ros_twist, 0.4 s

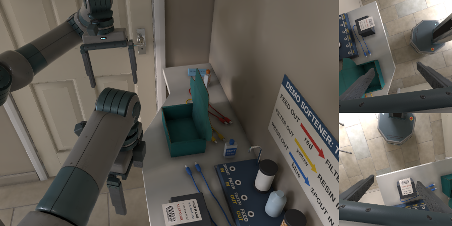R 548 69 321, 0 0 -100, 0 100 0, 128. L 385 418 358, 13 -19 -97, -96 -25 -8, 128. Base. Camera 742 -338 978, -16 71 -68, 98 22 0

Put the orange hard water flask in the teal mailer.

right_twist: {linear: {x: 0.000, y: -0.002, z: 0.000}, angular: {x: 0.00, y: 0.00, z: 0.00}}
right_gripper: {position: 0.128}
left_twist: {linear: {x: 0.000, y: -0.001, z: 0.001}, angular: {x: 0.00, y: 0.00, z: 0.00}}
left_gripper: {position: 0.128}
cmd_vel: {linear: {x: 0.114, y: 0.047}, angular: {z: 0.227}}
